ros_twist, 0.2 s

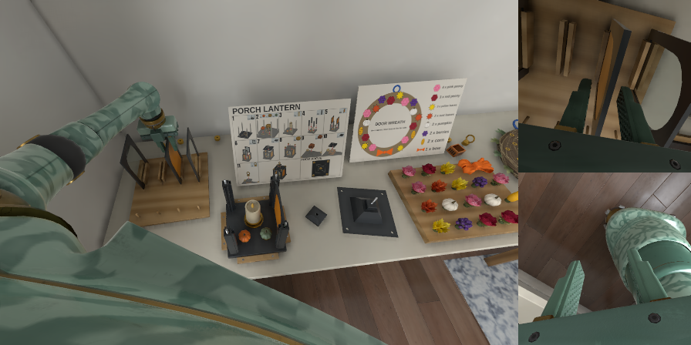R 123 -313 160, 1 -1 -100, -99 12 -1, 48. L 444 528 154, 1 -2 -100, 54 -84 2, 29. Base. Head 24 55. Camera 92 29 754, 52 23 -82, 40 -92 0

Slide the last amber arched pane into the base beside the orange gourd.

right_twist: {linear: {x: 0.000, y: 0.000, z: 0.000}, angular: {x: 0.00, y: 0.00, z: 0.00}}
right_gripper: {position: 0.048}
left_twist: {linear: {x: 0.001, y: -0.003, z: -0.024}, angular: {x: 0.00, y: 0.00, z: 0.00}}
left_gripper: {position: 0.029}
cmd_vel: {linear: {x: 0.000, y: 0.000}, angular: {z: 0.00}}
head: {pan: 0.00, tilt: 0.00}
